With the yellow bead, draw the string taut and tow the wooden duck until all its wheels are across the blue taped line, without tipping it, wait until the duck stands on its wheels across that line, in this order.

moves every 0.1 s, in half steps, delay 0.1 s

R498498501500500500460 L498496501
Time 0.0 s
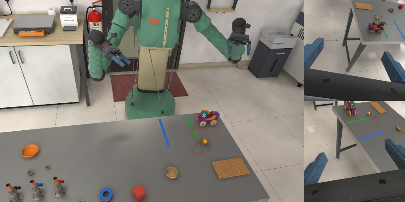C540 R482665516580546462480461410110e419743605 L649659560490547412401495509110e696728680

R503498497502500501460
R513500491504502501462
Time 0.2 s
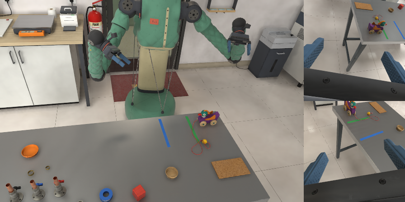C540 R482665515580547462480461410085e419743605 L649659560490547412401495509110e696727680

R530504478505504504500
R548506464507506506500
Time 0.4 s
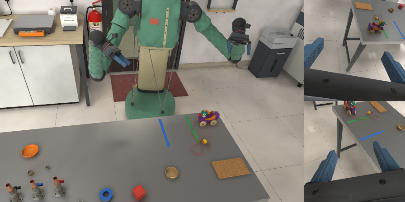C540 R485666513579548462479463410069e421742603 L649659560490547412401495509110e696727680

R565510451508506507500
R576512441510506507500
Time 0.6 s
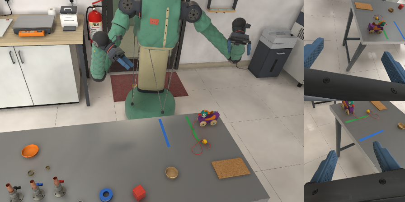C540 R492667508577551462478465409069e424740599 L649659560490547412401495509110e696727680

R582514435510508507500
R585514433510510507500
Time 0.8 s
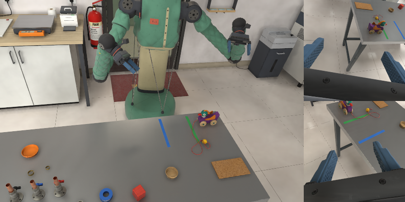C540 R501669501574555462477468408069e429737593 L649659560490547412401495509110e696727680

R584516435510508507500
R586514436512508508500
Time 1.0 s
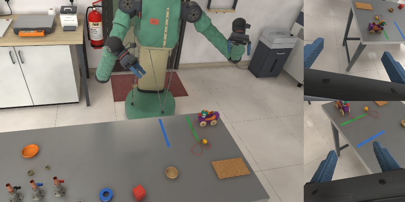C540 R509671494572559462475471408069e434735588 L649659560490547412401495509110e696727680

R584516435512508508500
R585516433510510507500
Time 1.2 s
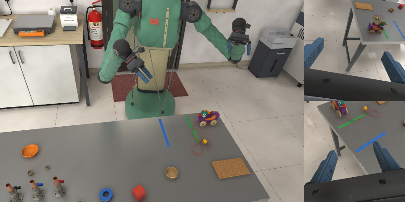C540 R518673488569562463473475407069e440731583 L649659560490547412401495509110e696727680

R585518433510510507500
R584518435510510507500
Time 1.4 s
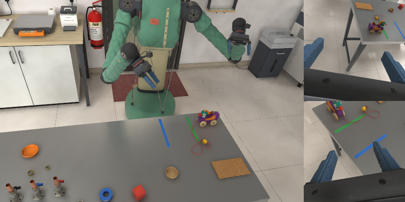C540 R527675481566566464471478407069e447727578 L649659560490547412401495509110e696727680

R584520435510508507500
R584520435510508507500
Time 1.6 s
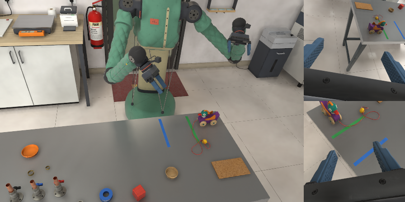C540 R536677474563569464469480407069e454724574 L649659560490547412401495509110e696727680

R584522435512508508500
R584524435512508508500
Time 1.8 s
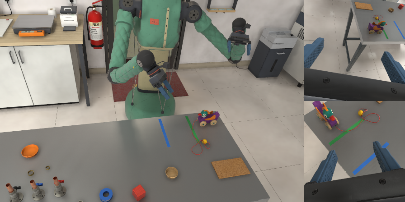C540 R545680467560572466467484407069e461719570 L649659560490547412401495509110e696727679

R584526435510510507500
R584528435510510507500
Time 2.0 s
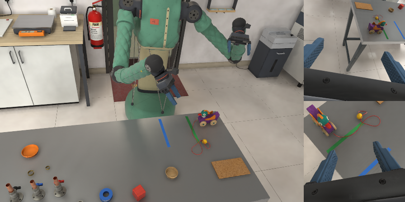C540 R554683460557575468465487407069e469714567 L649659560490547412401495509110e696727679

R579528438510508507500
R581532439510508507500 L497496503
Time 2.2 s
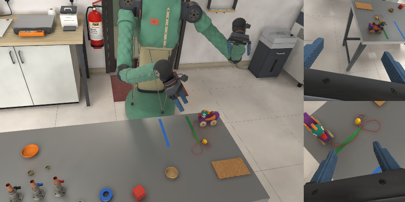C540 R563686454554578469463490408069e476708564 L649659560490547412401495509110e696727679

R580536441510508507500e579426472
R580542441510510507500
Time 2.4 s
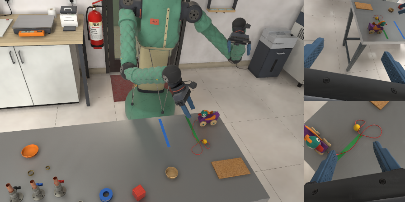C540 R571691447551581471461492408069e484701561 L649659560490547412401495509110e696727679

R572548442510510507500
R565552451510508507500
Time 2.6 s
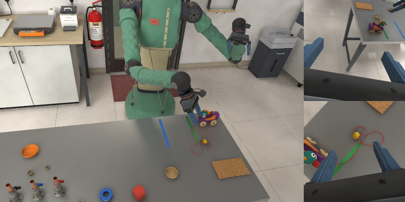C540 R579696441548584473458495409069e492693559 L649659560490547412401495509110e696727679

R551554463510508507500
R537554475508508507500
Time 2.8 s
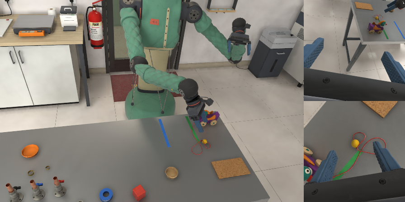C540 R585702436545586476456498410069e500685558 L649659560490547412401495509110e696727679

R518546489507506506500
R506532495505504504500
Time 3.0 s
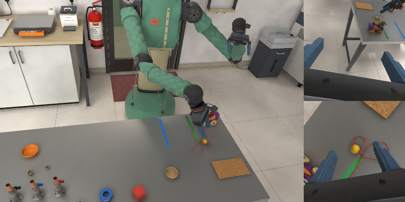C540 R588707435542588477454499411069e504681557 L649659560490547412401495509110e696727679

R499516502
R497506503500502500500
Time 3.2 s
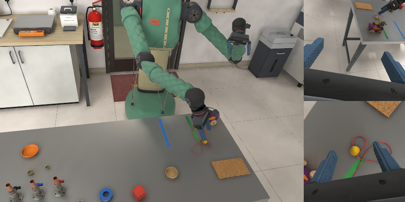C540 R588709434542588478453500412069e506680558 L649659560490547412401495509110e696727679

R499500504500502500500
hold
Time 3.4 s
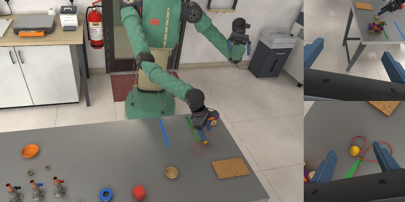C540 R588710434541588478453500412069e506680558 L649659560490547412401495509110e696727679

hold
R498502506
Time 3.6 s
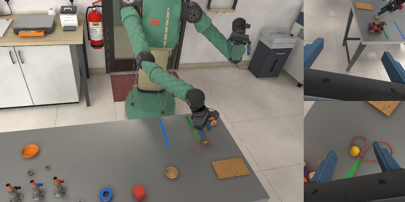C540 R588710434541588478453500412069e506680558 L649659560490547412401495509110e696727679

R500510506
R503526505499500502500
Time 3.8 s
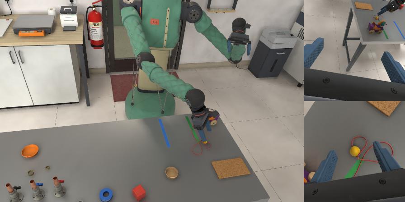C540 R588711435541588478452500412069e506681558 L649659560490547412401495509110e696727679

R505538506501500502500
R504544507
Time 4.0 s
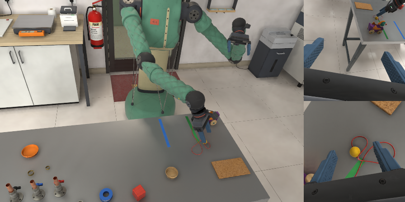C540 R589716435540589478452500412069e507681558 L649659560490547412401495509110e696727679

R502540507501500502500
R498532506
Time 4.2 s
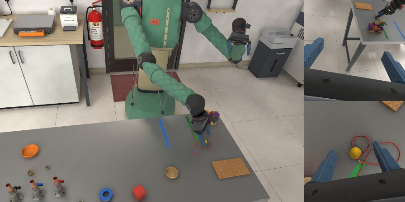C540 R590721435540589479452500412069e508682559 L649659560490547412401495509110e696727679

R496516505
R494508505
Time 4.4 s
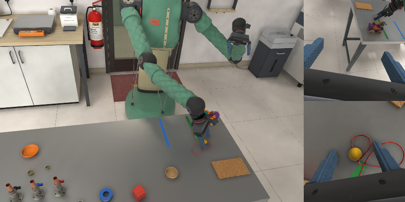C540 R590723435539590479453500412069e509682559 L649659560490547412401495509110e696727679

R496500505
hold
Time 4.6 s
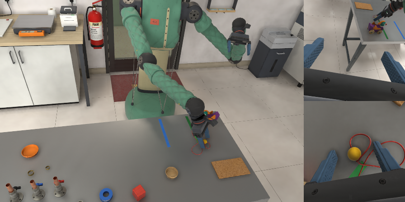C540 R590724435539590479452500412069e509682559 L649659560490547412401495509110e696727679

R496496505500500500460
R496496505500500500460
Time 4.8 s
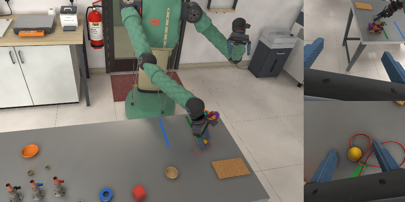C540 R590724435539590479452500412069e509683559 L649659560490547412401495509110e696727679

R496494505500500500460
R496494505500500500460
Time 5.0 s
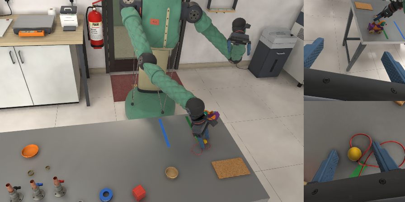C540 R590724435539590479453500412044e509682559 L649659560490547412401495509110e696727679

R496494505500500500460
R498496506500500500471
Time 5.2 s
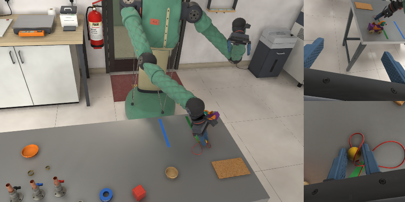C540 R589724435539590479453500412024e509682559 L649659560490547412401495509110e696727679

hold
hold
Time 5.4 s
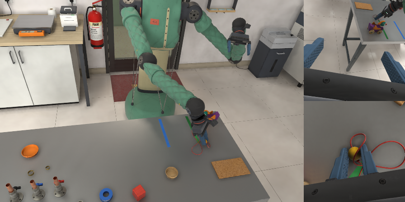C540 R590724435539590479453500412023e509682559 L649659560490547412401495509110e696727679

R496494505
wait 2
R496494505
R494484505499502498500
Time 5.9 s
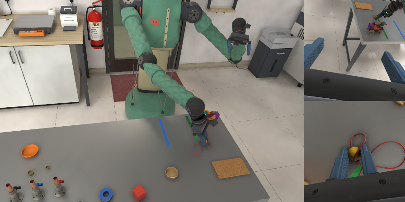C540 R590724435539590479453500412023e509682559 L649659560490547412401495509110e696727679

R488470505499506498500
R465456504500512500500
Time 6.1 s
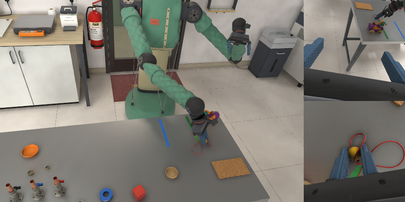C540 R589721435539589478451500413023e508684559 L649659560490547412401495509110e696727679

R442448506500516500500e461512492
R416452508500518500500e437528494
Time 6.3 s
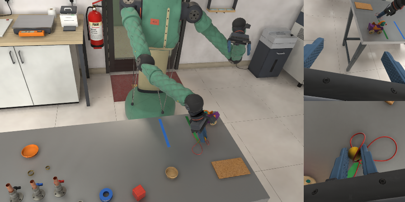C540 R584716435537590475446499416023e502687559 L649659560489547412401495509110e696727679

R397460509501520498500
R391472509501520498500
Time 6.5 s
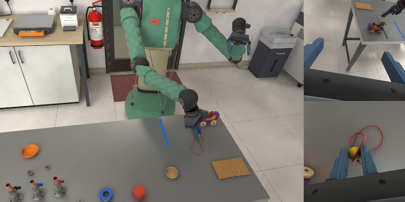C540 R573712436536589473440499420023e494693559 L649659560490547412401495509110e696727679

R389478509500520500500
R387482508502520501500
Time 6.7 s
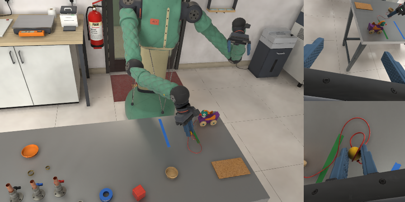C540 R562710436534589470435500424023e486698560 L649659560490547412401495509110e696727679

R385486507502520501500e433526507
R385488507500520500500e431524507
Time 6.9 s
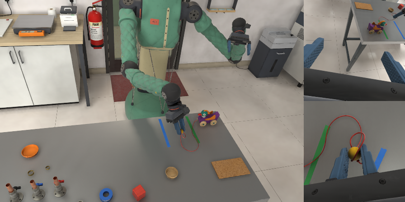C540 R551709437532589468429500429023e478702561 L649659560489547412401495509110e696727679

R383490509500522500500e448532514
R384490509500522500500e485544523
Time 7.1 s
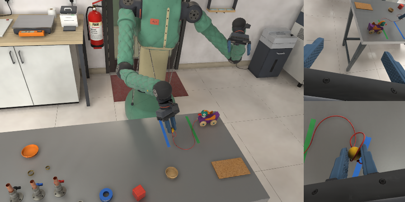C540 R539708437529589465424500435023e471706562 L649659560489547412401495509110e696727679

R386492510500522500500e503546526
R387494508500520500500e508540523
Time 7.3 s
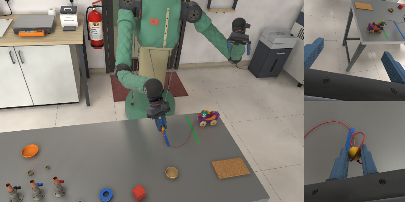C540 R527707438527589463419500441023e471712565 L649659560490547412401495509110e696727680

R385494507499520502500e508532521
R386496510499522502500e507530519
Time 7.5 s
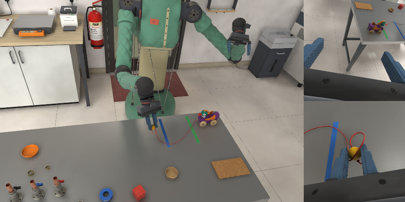C540 R515707439525589461415500447023e471716568 L649659560489547412401495509110e696727680

R386496510500522500500e518526518
R384496509500522500500e527522514
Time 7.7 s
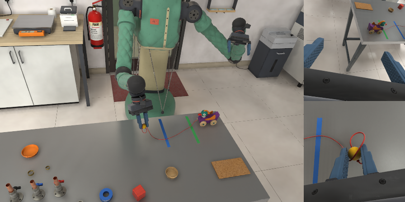C540 R503707440522589459411500454023e471719570 L649659560489547412401495509110e696727680

R391498507499520502500e528514511
R398498507499522502500e531508507
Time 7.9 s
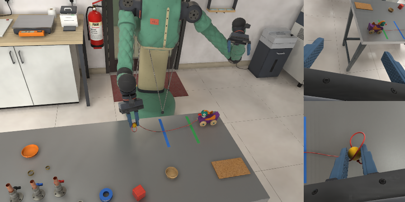C540 R492707440519589458408500460023e474722572 L649659560490547412401495509110e696727680

R412498507500522500500e537500503
R425498507502520501500e537496501
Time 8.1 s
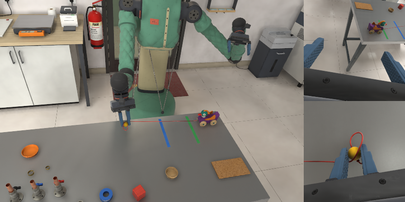C540 R483707441516589456405501467023e477723573 L649659560490547412401495509110e696727680

R442498506501516502500e534494500
R459498504499514502500e528494498
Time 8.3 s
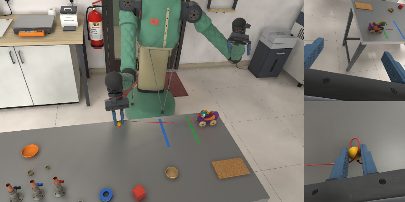C540 R476706441513589456404501473023e480722573 L649659560490547412401495509110e696727680

R474500503499510502500e523494499
R487500502
